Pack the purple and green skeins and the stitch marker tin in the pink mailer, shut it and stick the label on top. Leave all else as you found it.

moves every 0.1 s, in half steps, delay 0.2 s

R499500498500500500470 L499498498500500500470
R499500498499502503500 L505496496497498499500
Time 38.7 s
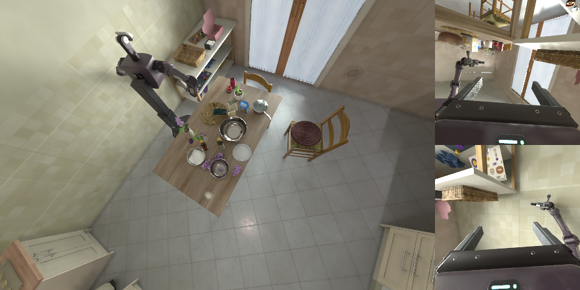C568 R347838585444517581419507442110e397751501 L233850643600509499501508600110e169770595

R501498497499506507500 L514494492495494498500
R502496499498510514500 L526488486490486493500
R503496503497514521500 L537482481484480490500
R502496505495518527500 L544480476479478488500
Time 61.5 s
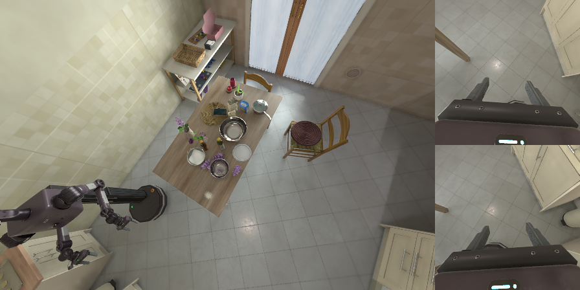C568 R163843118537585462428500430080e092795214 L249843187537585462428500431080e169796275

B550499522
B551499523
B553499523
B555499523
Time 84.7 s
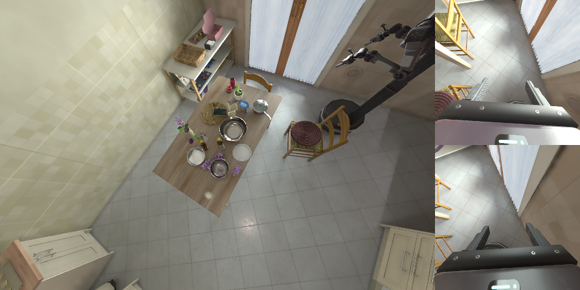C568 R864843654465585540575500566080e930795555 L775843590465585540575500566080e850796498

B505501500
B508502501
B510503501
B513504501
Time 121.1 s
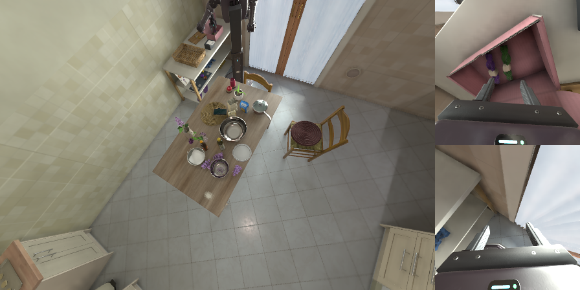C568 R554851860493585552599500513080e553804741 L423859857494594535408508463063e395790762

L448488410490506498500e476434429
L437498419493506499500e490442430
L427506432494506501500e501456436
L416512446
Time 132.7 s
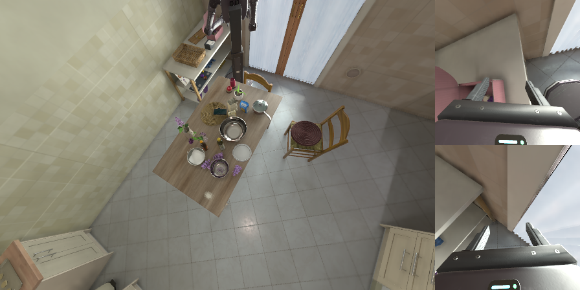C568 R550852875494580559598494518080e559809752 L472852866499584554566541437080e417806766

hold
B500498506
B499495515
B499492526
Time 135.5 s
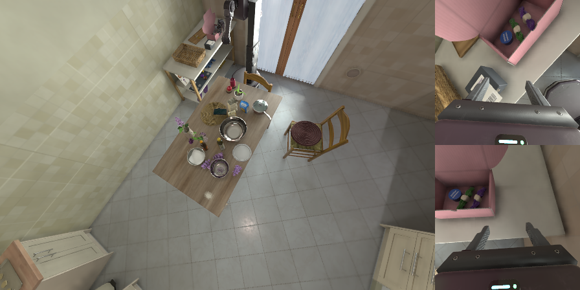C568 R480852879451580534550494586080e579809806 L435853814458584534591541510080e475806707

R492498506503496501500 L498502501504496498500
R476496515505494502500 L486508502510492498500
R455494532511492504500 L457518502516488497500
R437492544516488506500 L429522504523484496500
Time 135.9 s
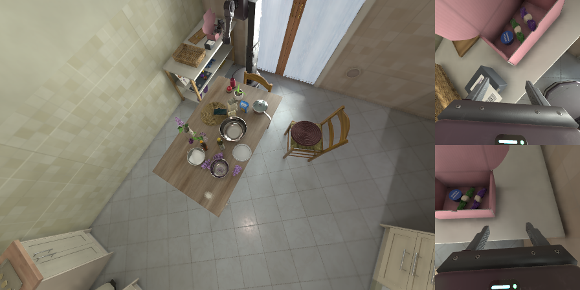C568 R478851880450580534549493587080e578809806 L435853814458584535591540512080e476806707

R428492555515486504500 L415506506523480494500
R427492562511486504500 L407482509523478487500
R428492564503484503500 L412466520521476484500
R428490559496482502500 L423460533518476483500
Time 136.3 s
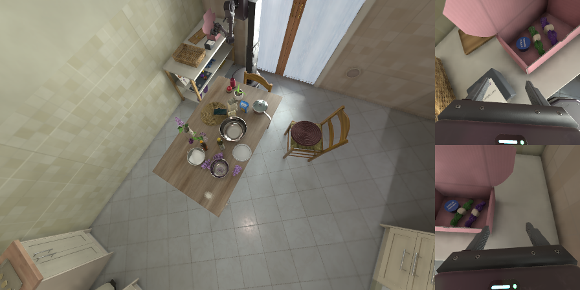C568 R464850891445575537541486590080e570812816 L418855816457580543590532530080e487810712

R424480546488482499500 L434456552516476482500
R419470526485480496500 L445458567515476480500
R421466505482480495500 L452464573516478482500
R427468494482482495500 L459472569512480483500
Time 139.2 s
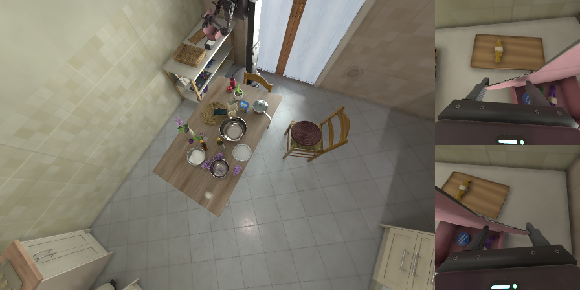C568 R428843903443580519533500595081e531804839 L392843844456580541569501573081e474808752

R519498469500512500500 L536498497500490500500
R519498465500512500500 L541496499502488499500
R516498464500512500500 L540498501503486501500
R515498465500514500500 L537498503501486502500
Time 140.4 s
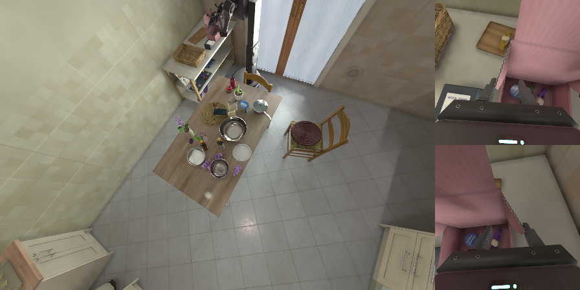C568 R436843888451580534557500582059e546810835 L409843843446580527546501589041e468808747

R501498497500500500463
hold
hold
R502498499501502502500
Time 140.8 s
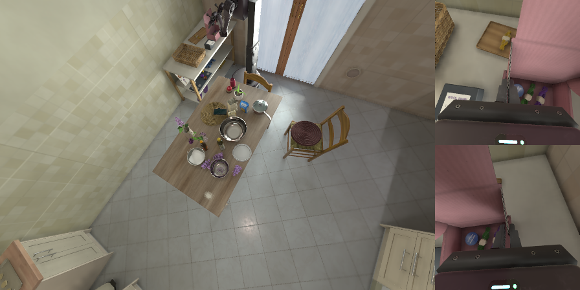C568 R436843888451580534557500582003e546810835 L409843844446580527545500589002e468808747

R505500498502502505500 L505502496502500505500
R509504496507500510500e518506485 L508506494505500511500
R515510493513500518500 L514512492511500519500
R519516489516500526500 L518518487513500525500
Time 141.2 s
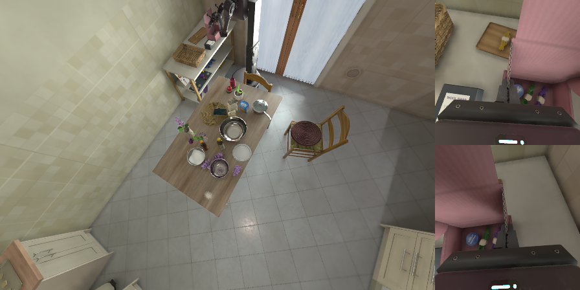C568 R436844888449578535557500582002e547811834 L409843844444578529546500589002e468808746

R521520488517500527500 L520522486515500528500
R519524489518502529500 L518524487515498528500
R517526490516502530500 L517526488516498530500
R516528491516500530500 L515528489516500530500
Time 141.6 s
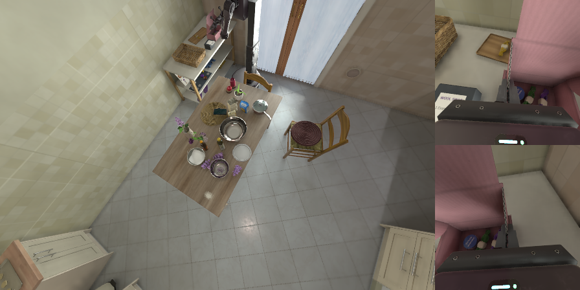C568 R440847886435562544557501582002e558813829 L413847841431562537546498589002e470810738

R514530492518500529500 L513530490515500528500
R514530492517500527500 L512530492515498528500
R513530494514500526500 L510530493514498526500
R509530496513500525500 L508530494513498525500
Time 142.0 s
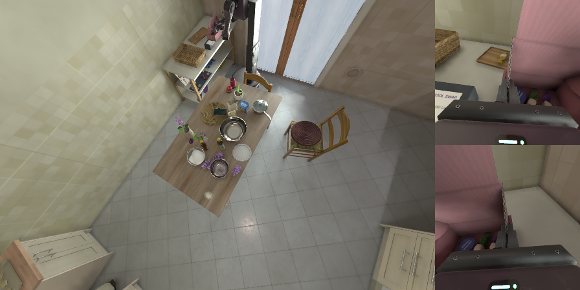C568 R443853884423538551556503583002e567813825 L416853839419538545547497588002e474811735

R507524497508502518500 L505524496510498517500
R504516498505502511520 L501516497505498511500
R502508499
L499502498
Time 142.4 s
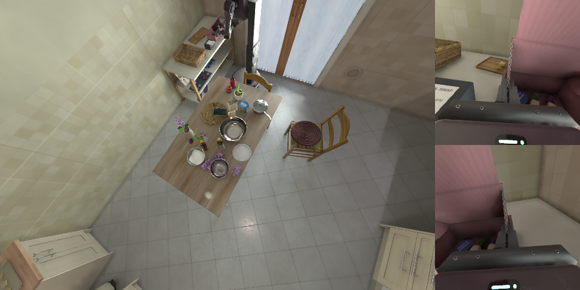C568 R445859883418518554556504583002e567813823 L418859838414518548548495588002e478812740

hold
R499498498
hold
hold
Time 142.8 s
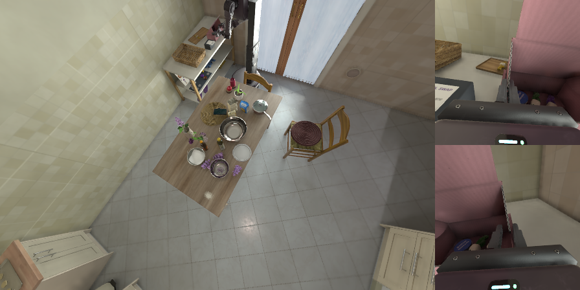C568 R445860883418517555556504583022e566813823 L418859838413516547547496588002e479812741

hold
R513496490500498500500 L498502496496502500500
R528490480502496499540 L498502495494506501500
R547480472508490494540 L497502493492508502500
R561466465512482488540 L498502492492508502500
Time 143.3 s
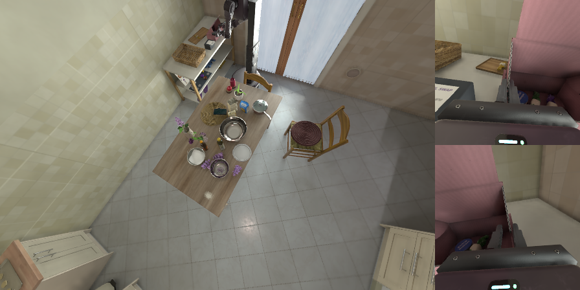C568 R446859882418518554556504583022e568813823 L418859838414516548548497588002e479812741

R567450465515476484540
R561436465516472486538
R545428464516472486500
R526422462518472485500
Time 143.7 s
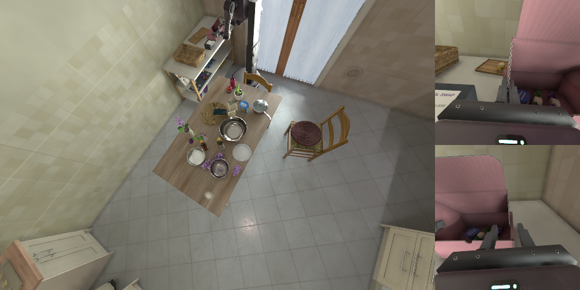C568 R458852875413521545545493589050e586809825 L417859837416516552553502585002e476811737

R499418454517472484500
R477420449517472484500
R458426451519474485500
R448432458519474485500
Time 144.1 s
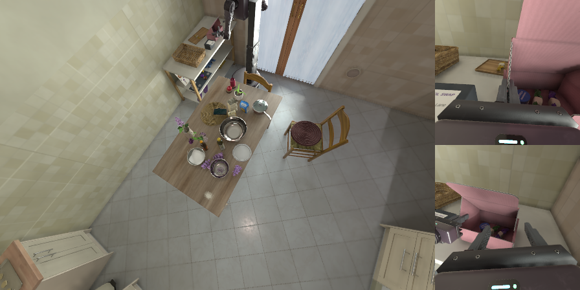C568 R464835866408528528523478595074e601800835 L417859837416516552552502585002e476811737

R445442466517474484500
R449452475517474484500
R455460483518474483500
R460468490518474483500
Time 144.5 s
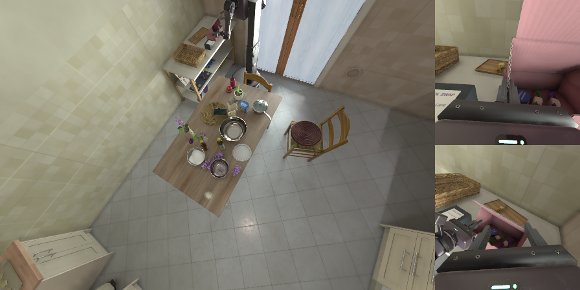C568 R453821857408537514500464593074e594802845 L417859837416516552552502585002e476811737

R465476496518476483500
R469480503518476483500
R472484506518474483500
R475486507518474483500
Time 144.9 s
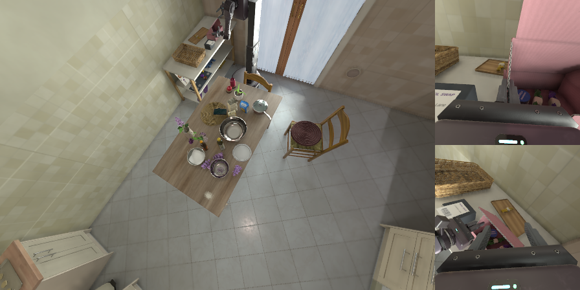C568 R444813855412548503477452585074e580802857 L417859837416516552552502585002e476811737

R477490508518474483500
R479492512518474481500
R482494513518474481500
R481498511518474483500
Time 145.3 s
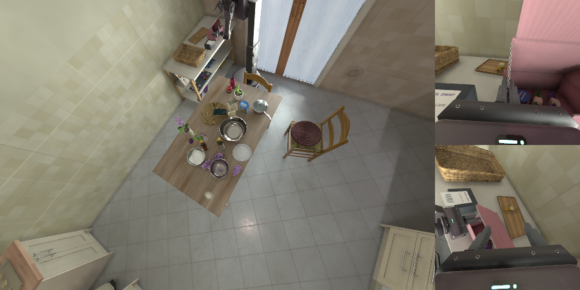C568 R438811858420559494455445570074e565798867 L417859837416516552552502585002e476811737

R484504507518476483500
R485508505517478484500
R488516497511486491500
R493522490506492495500
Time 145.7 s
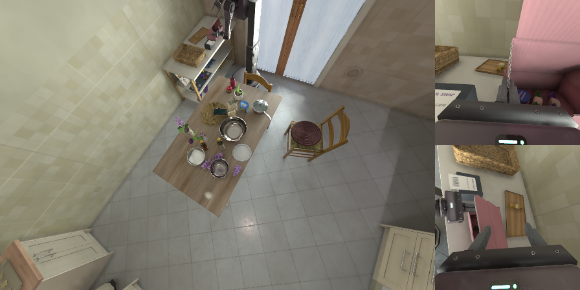C568 R433811861430571489435445552074e550791874 L417859837416516552552502585002e476811737

R505524487
R516526486499500498500
R526538484498500495500
R529548482497500493500
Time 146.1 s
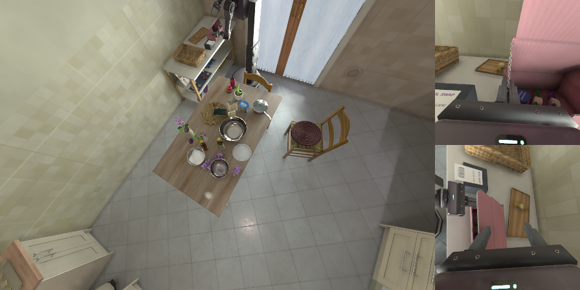C568 R432815860435575487428446544074e546790874 L417859837416516552553502585002e476811737

R522560486496500491500
R514568492495500489500
R502568499493500490500
R489566505493500490500
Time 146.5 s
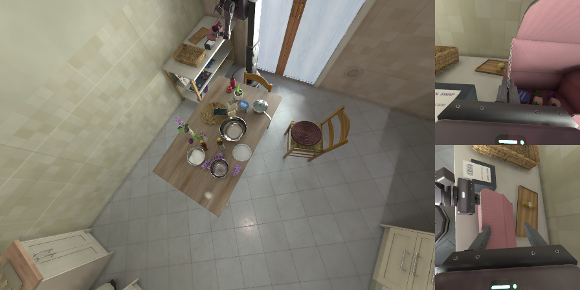C568 R437825857439578485426451545074e550793872 L417859837416515552553502585002e476811737

R477560513495500489500
R468550517495500489500
R468536517496500491500
R475520512497500493500
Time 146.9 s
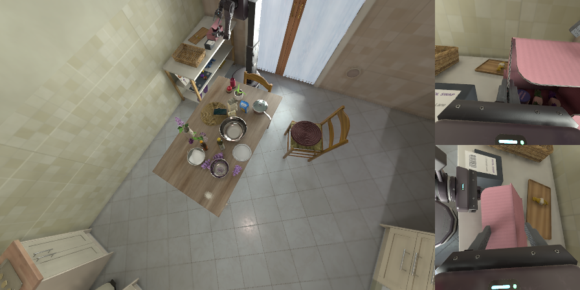C568 R435839858446582481422459547074e547794871 L417859837416516552552502585002e476811737

R487510506
R496502502
hold
R500498500501502502472
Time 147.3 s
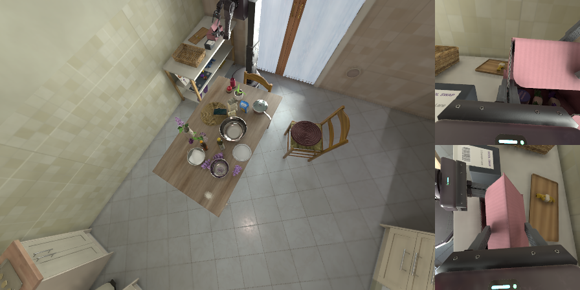C568 R430845861451584478419466548074e538791870 L417859837416516551552502585002e476811737

hold
hold
hold
hold
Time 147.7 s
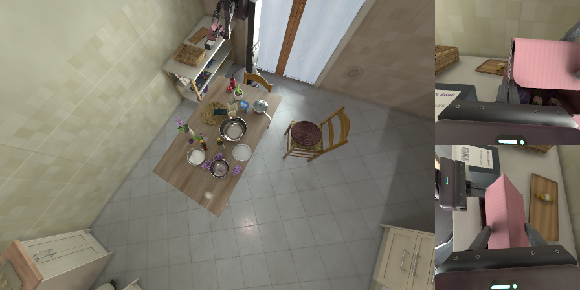C568 R430845861451584478420466549074e538791870 L417859837416516551552502585002e476811737

hold
L503502497499502498516
hold
hold
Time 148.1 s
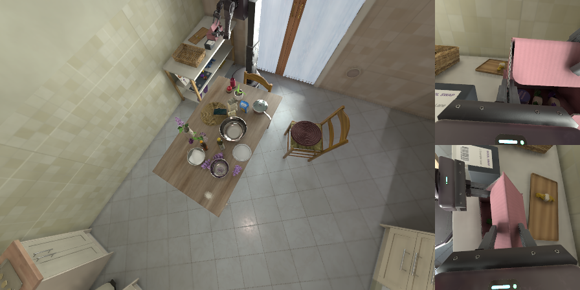C568 R430845861450584478420466549047e539792870 L417859837415516551552502586002e476811737

hold
hold
hold
hold
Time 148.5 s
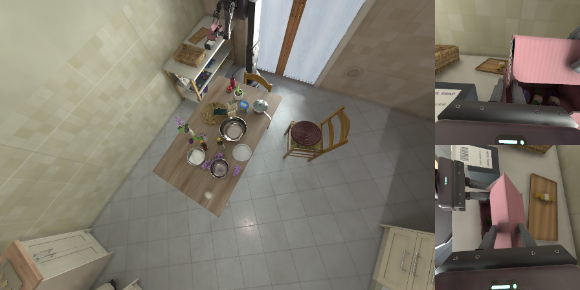C568 R429844862450584478420465549047e539791870 L417860837416517551552502585018e476811737

hold
hold
hold
R502502495
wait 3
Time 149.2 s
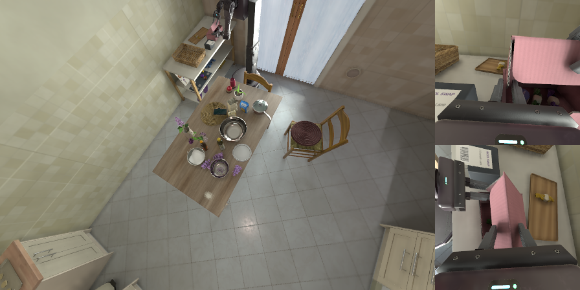C568 R429845861450584478420465549047e539792870 L417860837416517551552502585018e476811737

L510496493
L524494485
L539492475
L551488468
R505506498504500505500 L560486464e514500467
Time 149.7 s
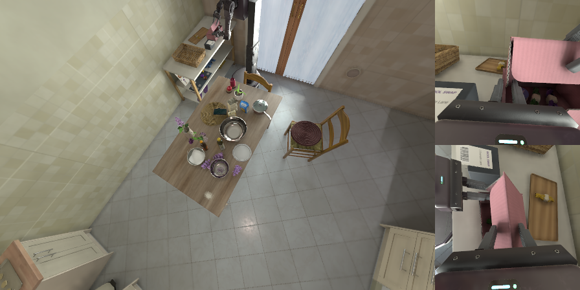C568 R429845861450584478420465549047e539792870 L419859836416518551552502585018e477812735

R508512494508500512500 L561486461498500501512e511500466
R512522492512500521500 L547490454489504505500
R516528491514500526500 L528494445480508509500
R516534491515500528500 L513496428473508512500
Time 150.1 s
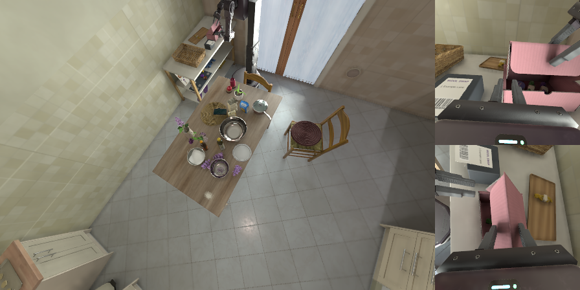C568 R430846861447582481422460548047e543793869 L432856828416518551553503585018e480812727

R516534491515500528500 L506498412468510512500
R516534491508500512500 L501498401468510512500
R516530491498500495507 L498498395468510512500e487460414
R512518492489500481500 L499498397466510513500
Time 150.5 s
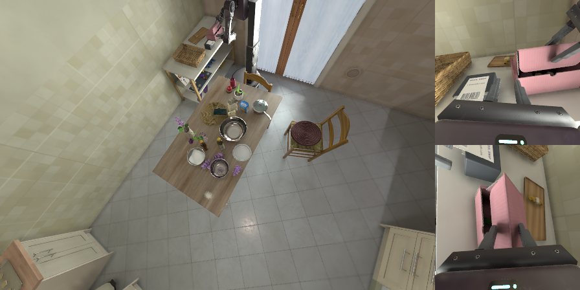C568 R433852859431571489432440542047e558798867 L436856812418522553557524579030e477808712

R508510494485500472500 L500498408467510515500
R506504495484500470500 L500500438469510514500
R506506495484500470500 L503502468468510512500
R507506497484500470500 L503502488468510512500e500490487
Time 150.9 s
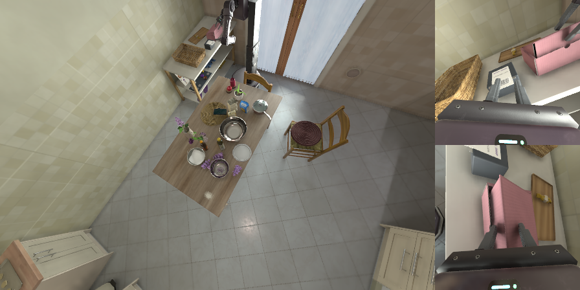C568 R436857857439578485426451545047e554798867 L435855790420527553559548565030e472798694

R508508498483500468500 L503500497468510512500e507494490
R508508498483500468500 L503500497468512512500
R507510497484500470500 L503500497469512514500
R505514498484500470500 L503502497469512514500
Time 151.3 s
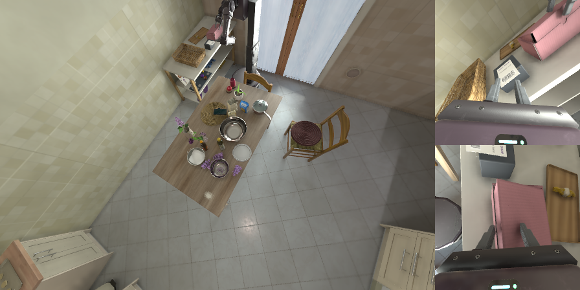C568 R437858857458587474417475550054e541794867 L435856786421532553558568545030e471795690

R504514498485500472500 L503502497468510512500
R504514498489500481500 L503500497468510512500
R505514498494500487500 L503500497466512513500
R505512498 L503502497466512513500
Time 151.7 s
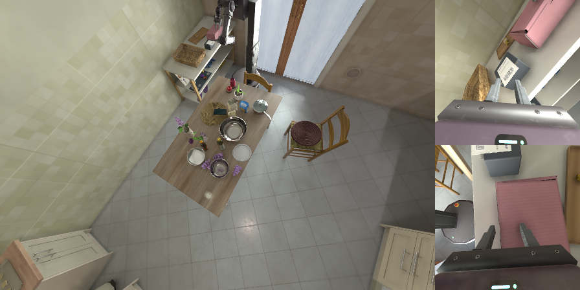C568 R438861856478590462415501552054e524786866 L435856785423537551553582522030e470794689

L503502497468512512500
R504490500 L499502498471510513500
R503472503500500500460 L496506500473510512500
R496462520505504506460 L493510503479508507500
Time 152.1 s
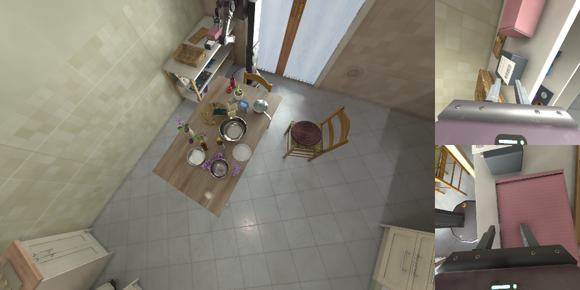C568 R438863856483590460415507552054e518783864 L435857784423542548545589495030e468793689

R488466541508508514460 L491510504487504506500
R483488565513510518500 L495504504
R480504586516512521461 L501500502
R484506595517514523500
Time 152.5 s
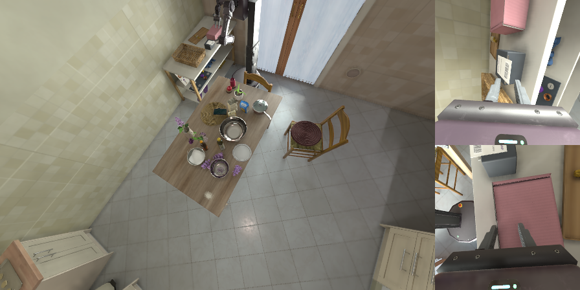C568 R436857861478591464416501554038e522784867 L433859785423544546538590478030e468794691

R491494592516514526500
R510474575514512522500
R525458555511508515500
R524464533509506509500
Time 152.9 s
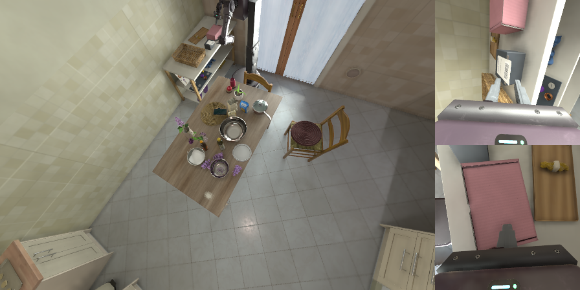C568 R433857881460589478423480561000e531785872 L433859785423544546538590478030e468794691

R516478515
R507490506
hold
hold
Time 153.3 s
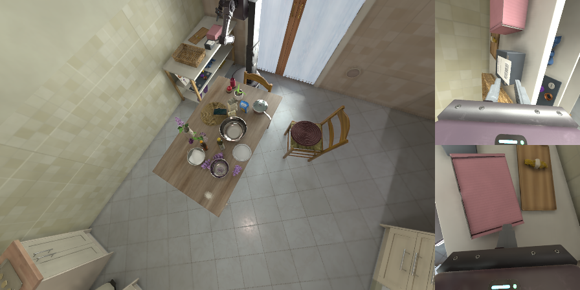C568 R437850889452587486428471563000e541786876 L433859785423544546538590478030e468794691

hold
hold
hold
hold
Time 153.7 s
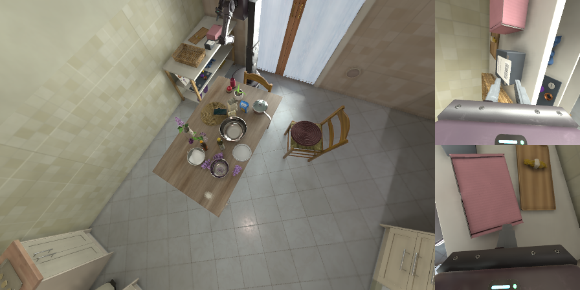C568 R437850890452587486428471563000e541786876 L433859785423544546538590478030e468794691

R504498498 L504498500
hold
hold
R502498499
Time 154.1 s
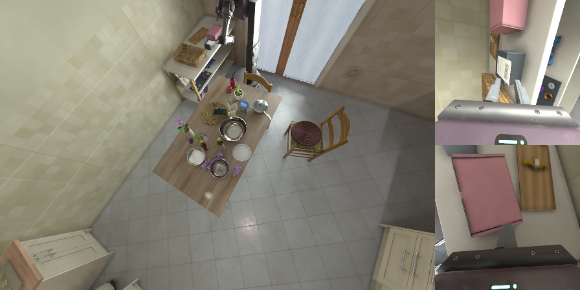C568 R437850889452587486428471563000e541786876 L434859785423544546538590478030e468794691

hold
L496504500
L490512502
L480522509
L470532516499502498500
L464532518
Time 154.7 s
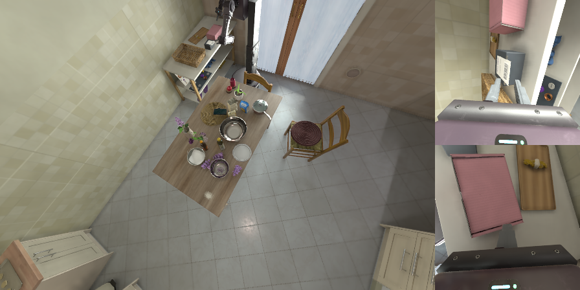C568 R437850890452587486428471563000e541786876 L432860786423544546538590478030e468795692

L463518519
L470504516
L477498513e483502512
L486498508498500501500e485502511
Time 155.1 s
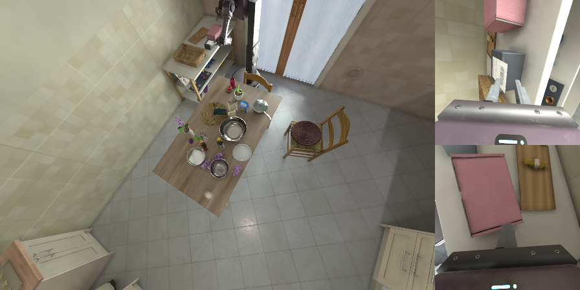C568 R437850890452587486428471563000e541786876 L424867790423544546538590477030e466797695

hold
L500498500
L502498499500500500470
hold
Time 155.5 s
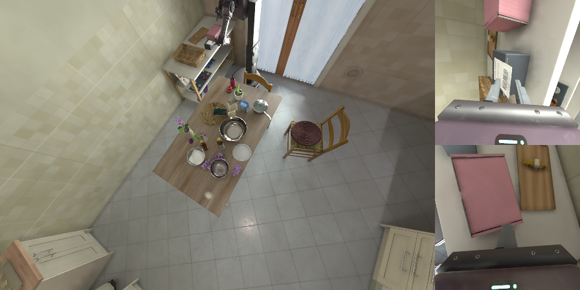C568 R437850890452587486428471563000e542786876 L421867792423544546538590477030e464797697

hold
hold
hold
L502502499500500500500
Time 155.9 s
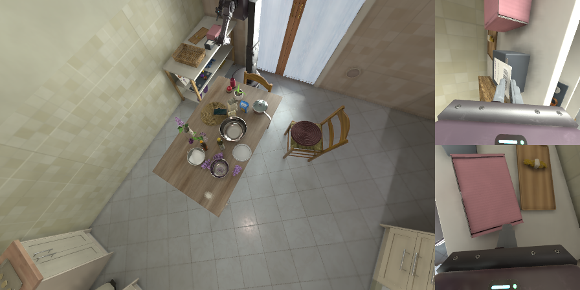C568 R437850890452587486428471563000e542786876 L421866792423545546538590477005e464797697

L504510498
L508504494
L516494491
L526476486
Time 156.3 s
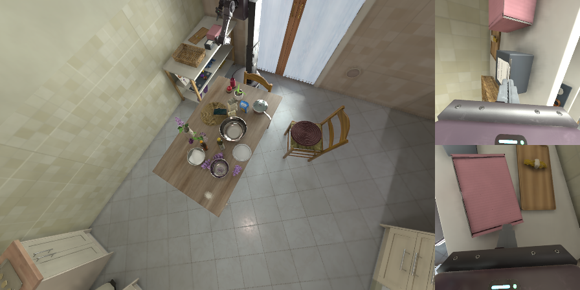C568 R437850890452587486428471563000e541786876 L420864792422541547536591479000e464797697

R505494498501500502500 L534450482
L523424494
L510414513
L490416540
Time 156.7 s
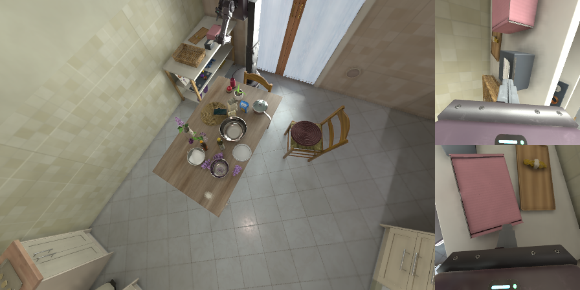C568 R437850890452587486428470563000e542787876 L425857790423544546538590477000e463794693

L473420561
R500500500 L469422571
L472426572e478520552
Re496504495 L474430578502502499500e479524565
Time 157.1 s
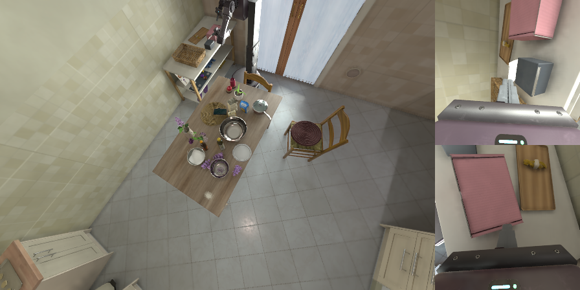C568 R437850890452587486428470563000e542786876 L422838800423544546538590477000e461794695

L475438584e487530577
L480452591e491532592
L489466597e496528603
L504494599
